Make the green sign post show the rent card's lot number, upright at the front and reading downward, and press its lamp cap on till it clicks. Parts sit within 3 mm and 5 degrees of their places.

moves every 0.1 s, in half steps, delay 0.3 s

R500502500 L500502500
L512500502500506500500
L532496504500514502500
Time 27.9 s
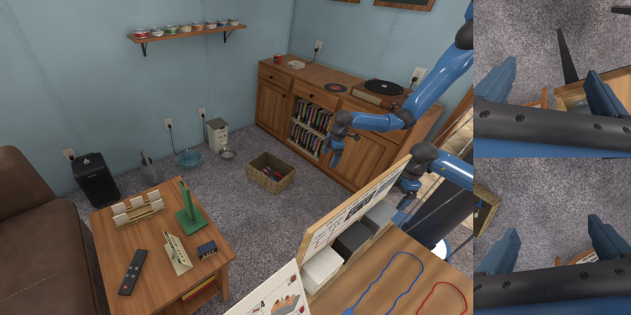C541 R620680461500600500506500400094e698632475 L658672392500600500506500400094e732636373

L540494503500522504500
L536494501500530504500
L532496502500534504500
L530496504502534504500
L530496504502534504500
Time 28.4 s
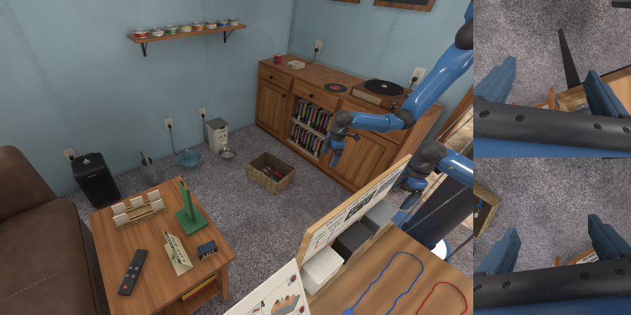C541 R620680461500600500506500400094e698632475 L664671393498600500493500400094e738636371

L530496504502534504500
L530496504502532504500
L530496504502532504500
L530498504502534504500
L532498504502534504500
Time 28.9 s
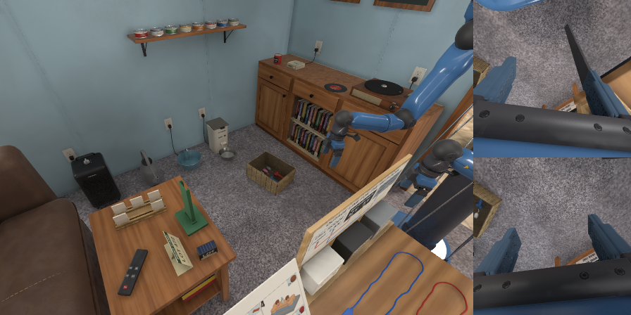C541 R620680461500600500506500400094e698632475 L673669393494600503460500408094e747635367

L532496504502534504500
L532496504504534504500
L532496504504532504500
L530496504504532504500
L522498504502524502500
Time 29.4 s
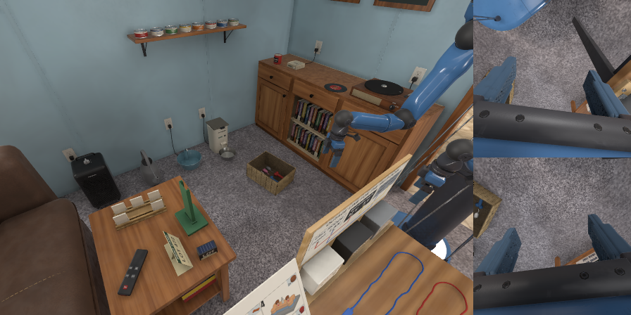C541 R620680461500600500506500400094e698632475 L681667394492599507433500426094e757632363

L510500502
L502502500500502500500
hold
hold
L500502500 B502498501
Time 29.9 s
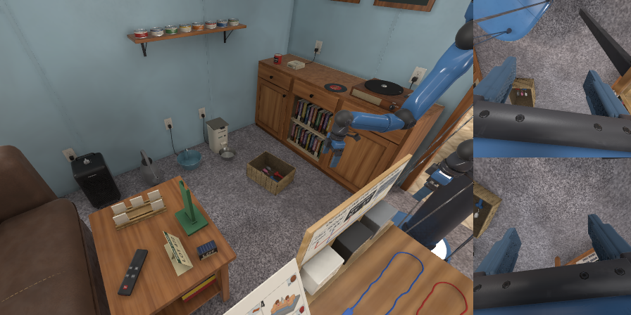C541 R620680461500600500506500400094e698632475 L687666395492599511419500441094e764629360

B506494504
B512488508
B518482511
B523476515
B528471518
B532467521
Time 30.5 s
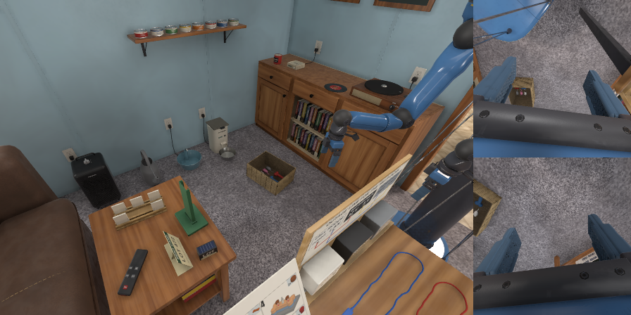C541 R617680461500600500507500400094e694632477 L685666396491599511420500440094e762629363

B536465523
B538463524
B540461525
B540460526
B540460526
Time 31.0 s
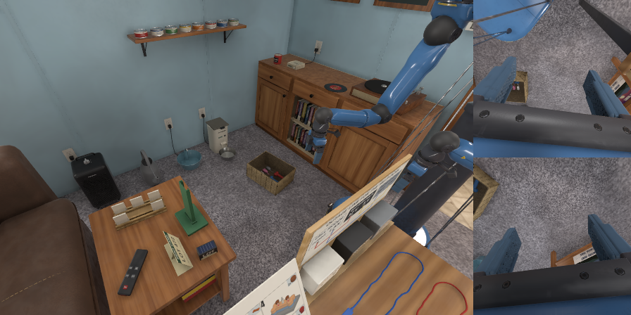C541 R597680467500600500514500401094e673632488 L670666407491599510425500434094e749629379

B539461525
B537463524
B534466522
B530470519
B525475516
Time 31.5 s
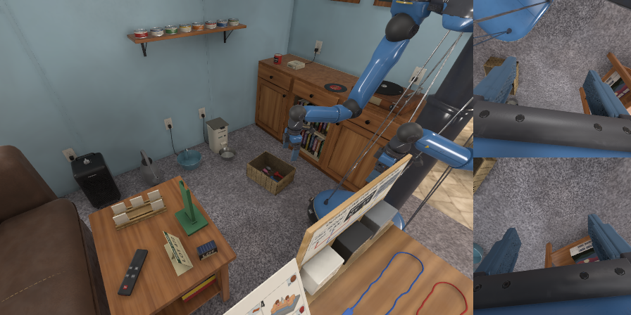C541 R570680472500600500524500403094e644632501 L648666420490599509431500427094e730629400

B520480513
B515485510
B509491506
B503496502
B502498500
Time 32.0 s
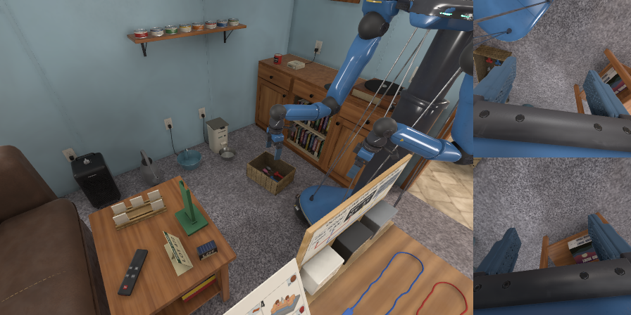C541 R550681474500600500531500405094e622632508 L632666427489599508437500423094e715629413

B504498501
B507496502
B510494503
B514492503
B517491504
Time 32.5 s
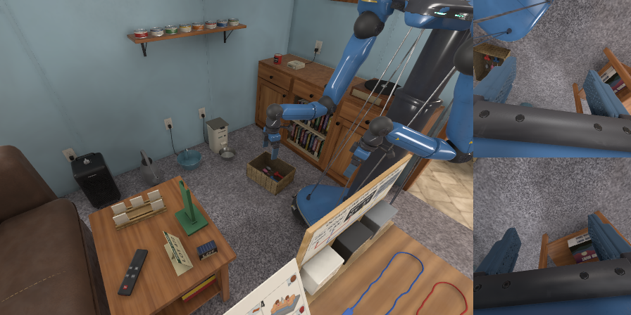C541 R547680474500600500532500405094e618632509 L629666428489599508438500422094e712629415

B519490505
B521488506
B524486506
B527485507
B529484507
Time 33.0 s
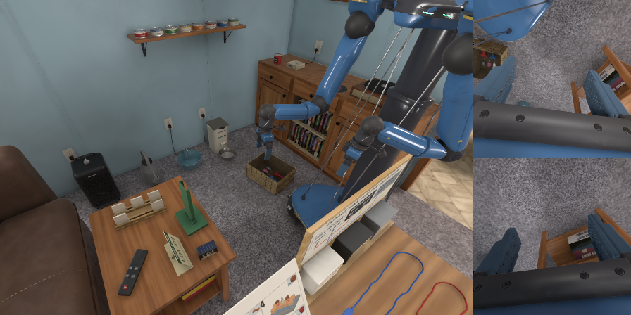C541 R538680474500600500533500406094e608632509 L620666429489599508439500421094e704629417

B531483508
B533482508
B535481509
B537480509
B538479510
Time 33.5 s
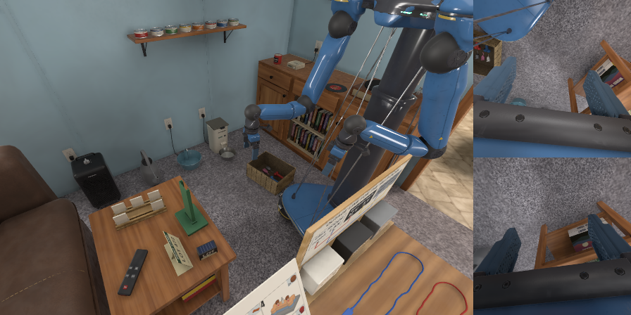C541 R520680473500600500536500407094e590632511 L604666431489599508441500419094e688629421

B539478510
B540477510
B542477511
B542477511
B543476511
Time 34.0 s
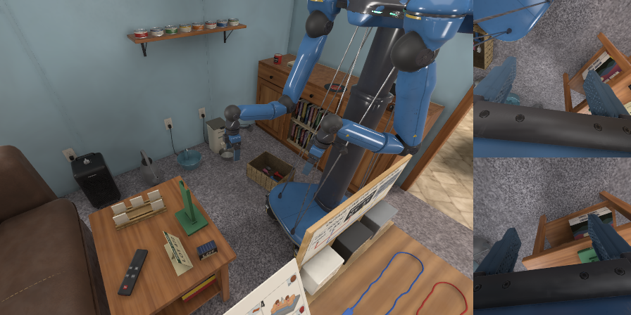C541 R497680471500600500539500408094e566632511 L583666432488599507444500417094e667629425

B543476511
B544476511
B543476511
B543476511
B542477511
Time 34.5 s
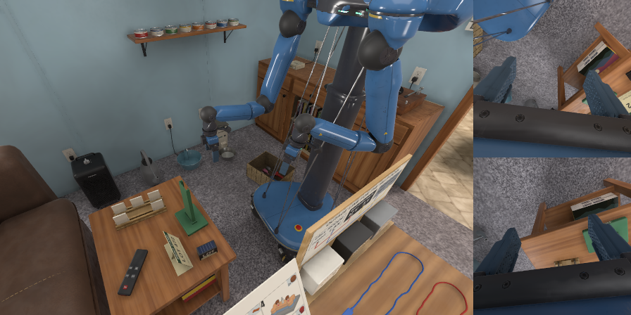C541 R471680468500600500543500410094e538632511 L558666433488599507448500415094e642629429

B542477511
B541478510
B540478510
B538479510
B537479509
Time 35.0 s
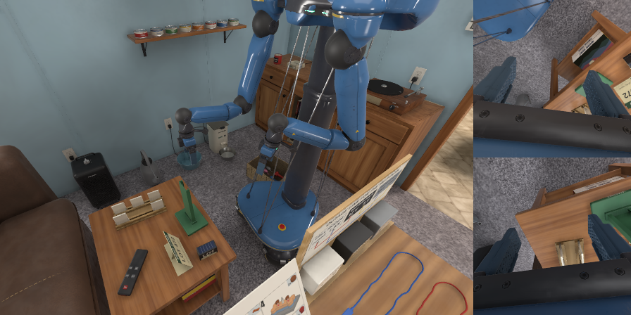C541 R445680464500600500547500412094e509632510 L533666432488599506451500413094e618629432

B535480509
B534482509
B532483508
B529484507
B527485507
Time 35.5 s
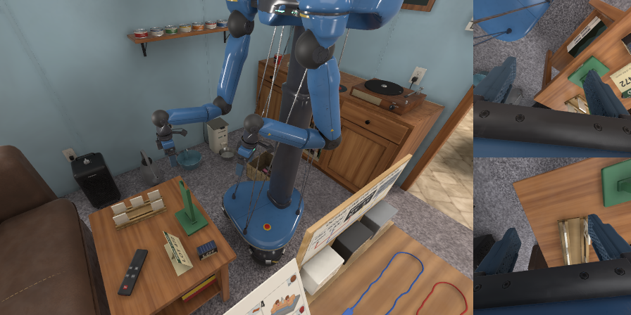C541 R421680459500600500550500413094e484632507 L511666431488599506454500411094e595629434

B525486506
B522487506
B519489505
B517491504
B514492504
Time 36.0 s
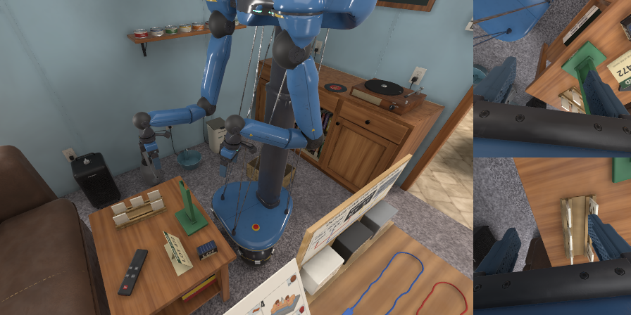C541 R404680455500600500552500415094e466632505 L494666429488599506457500410094e578629435

B511494503
B508495502
B505497501
hold
hold
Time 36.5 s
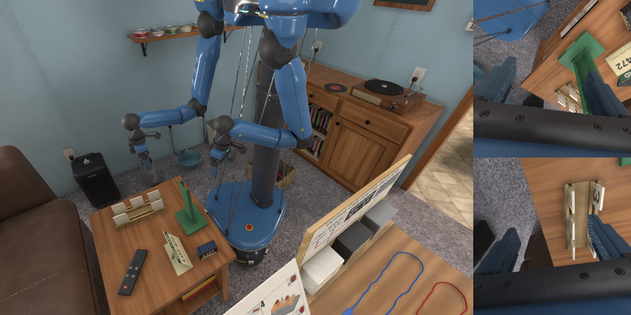C541 R394680452500600500554500416094e455632503 L485666428488599505458500409094e569629435

hold
hold
hold
hold
B500499501
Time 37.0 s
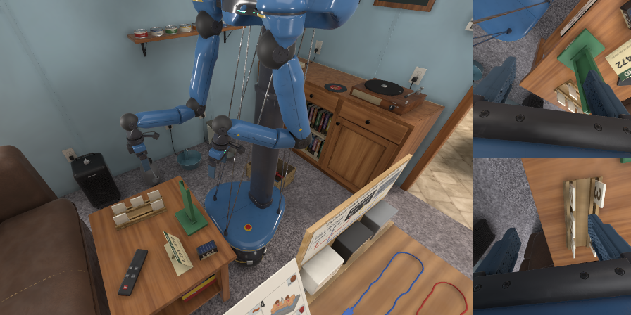C541 R393680452500600500554500416094e454632503 L484666428487599505459500409094e568629435

B500494505
B499487511
B498479518
B498472524
B498465530
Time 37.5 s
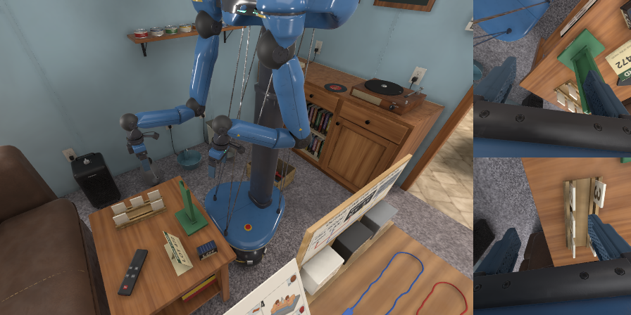C541 R393680452500600500555500416094e453632504 L484666428487599505459500409094e568629436

B498459535
B498454540
B498450544
B498447546
B498445548
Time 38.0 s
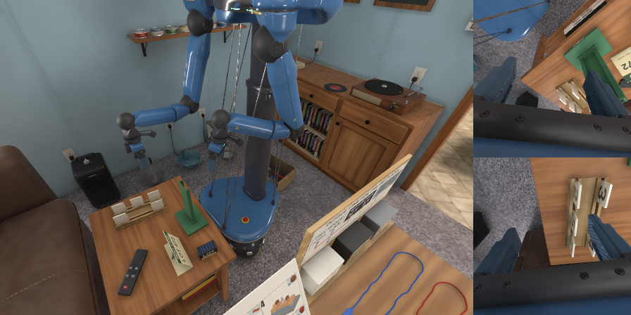C541 R388680454500600500563500422094e443632511 L481666440487599504469500405094e564629456

B498444549
B498443549
B498445548
B498447546
B498451543
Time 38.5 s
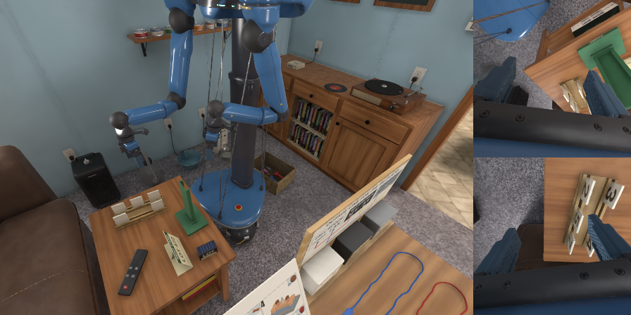C541 R380680455500600500576500435094e424632522 L474666458486599502486500401094e553629489

B498455540
B498460535
B498465530
B498472524
B498479518
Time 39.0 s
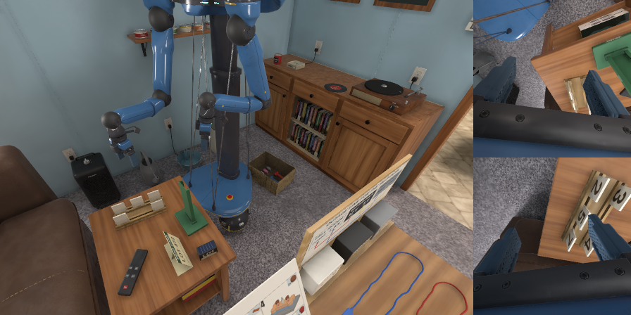C541 R372680456500600500586500449094e404632528 L464666474486599499504500400094e536629518

B499487512
hold
hold
hold
hold
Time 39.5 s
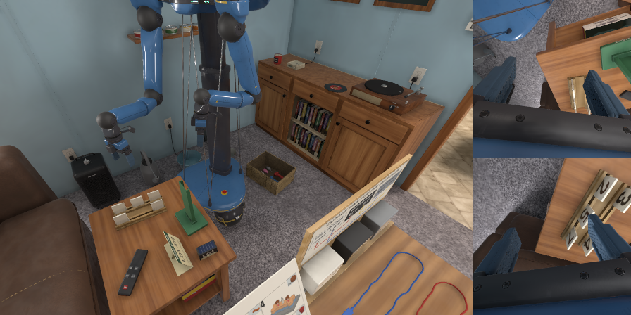C541 R368680455500600500590500456094e393632530 L458666482487599498512499401094e526629532

hold
hold
hold
hold
hold
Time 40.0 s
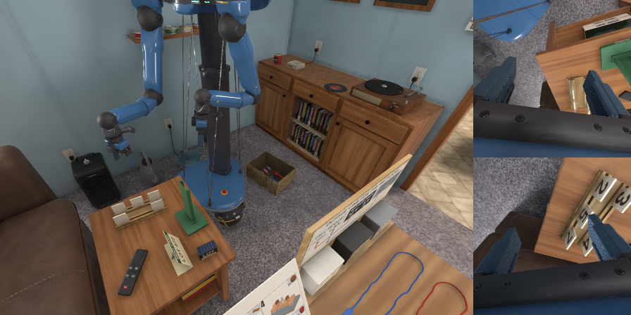C541 R368680455500600500590500456094e393632530 L458666482486599498512500401094e526629532

R514502492495486503474 L516502488490500506500
R526502485489472504500 L534502478480500509500
R531500482484468505500 L545500474475500512500
R532500484484468505500 L548500470470500515500
R532502484486468504500 L547500469470500515500
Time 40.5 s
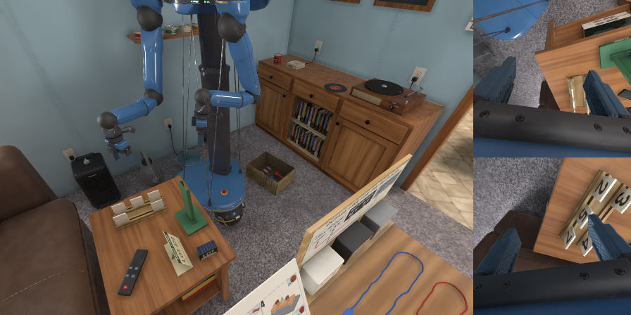C541 R369680454499600499592500460094e394632531 L460666480485599495512497401094e528628534

R531502482485466502500 L543498471472500512500
R530502480484466500500 L527498482482498506500
R532502479484468500500
R533502481486468499500 L501504497498500501500
R534502483486468499500
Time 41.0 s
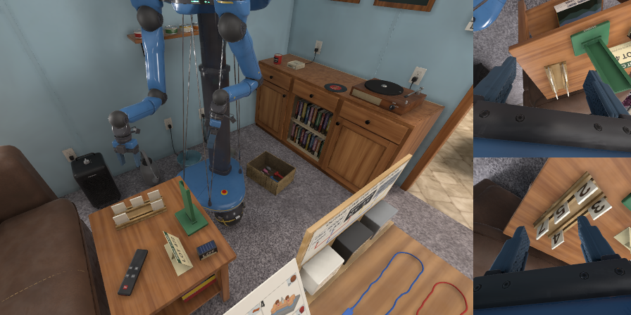C541 R378680449498599484600500491068e397634536 L472666473473592471514474405094e528616559

R536500482485468497500
R537500483485468495500 L501502502
R535502484485468495500
R534502483485468495500
R534502483488474495500
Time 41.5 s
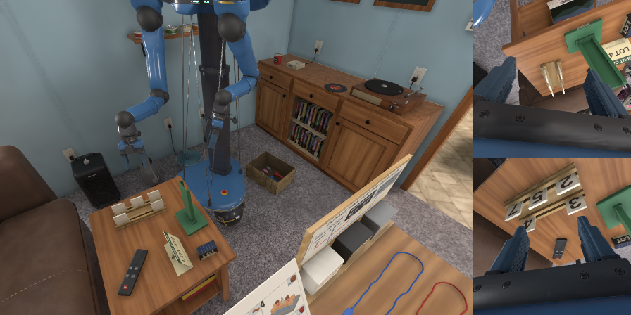C541 R388680444507595470597500522068e399634539 L473666472472590468514471405094e526615562

R535500484493484495500
R523502491496492498500
hold
hold
hold
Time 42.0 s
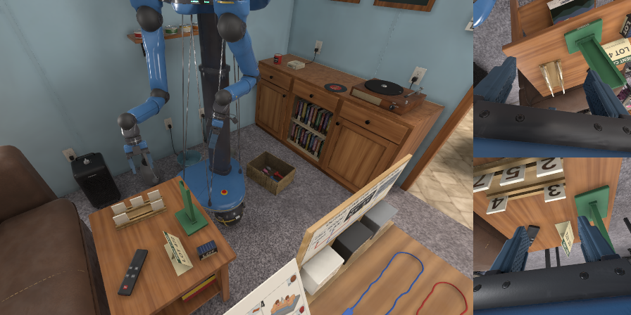C541 R397680439519591463589500546068e399635540 L473666472472590468514471405094e526615562

hold
hold
L500504500
R499504498
hold
R500502500
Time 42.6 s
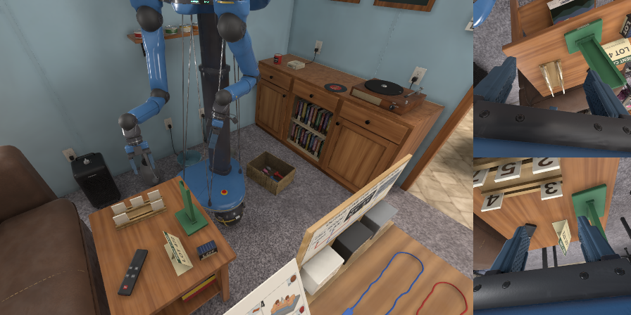C541 R398680439520591463588500547068e399635540 L473666472472590468515471405094e526615562

hold
hold
R500510500e499506498 L500510500e500508500
R500522500e499520498 L500522500e500520500
R500534500e499534498 L500534500e500534500
R500544500e499540498 L500544500e500540500
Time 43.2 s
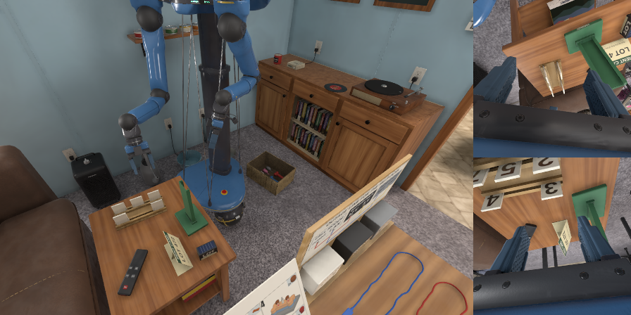C541 R398680439520591463588500547068e399635539 L473666472472590468515471405094e526615562

R500554500e500540500 L500554500e500540500
R500550500e500540500 L500550500e500538500
R500542500e499540498 L500542500e500538500
R500540500e499540498 L500540500e500540500
R500540500e499540498 L500540500e500540500
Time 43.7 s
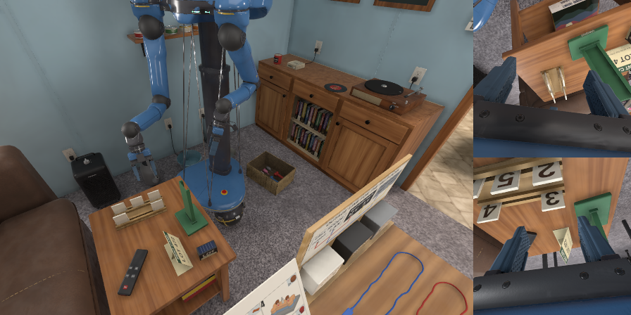C541 R398692439520591463588500547068e399643540 L473678472472591468514471405094e526624562

R500540500e499540498 L500540500e500540500
R500542500e499540498 L500542500e500540500
R500544500e500540500 L500542500e500540500
R500542500e500540500 L500542500e500540500
R498540501e500540500 L500542500e500540500
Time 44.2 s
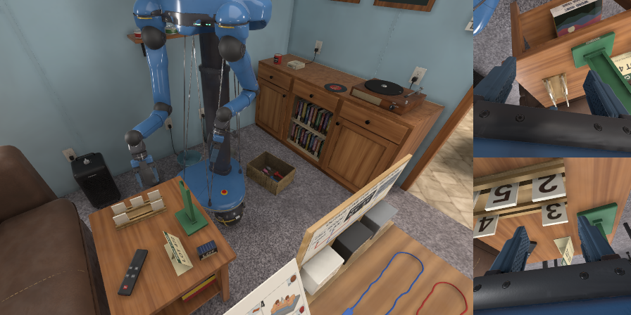C541 R398702439520591463588500547068e399654540 L473688472472590468514471405094e526635562

R498536501e499540498 L500536500e500540500
R500528500e499538498 L500526500e500538500
R502514499e499522498 L500514500e500522500
hold
hold
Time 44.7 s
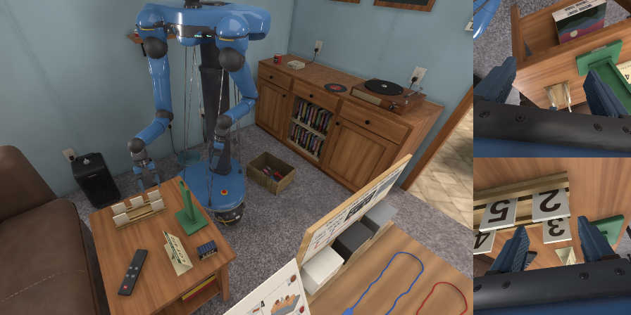C541 R398713439520591463588500547068e399666540 L473699472472590468515471405094e526646562

hold
hold
R499522503
R499538503
R498540501
R500532500
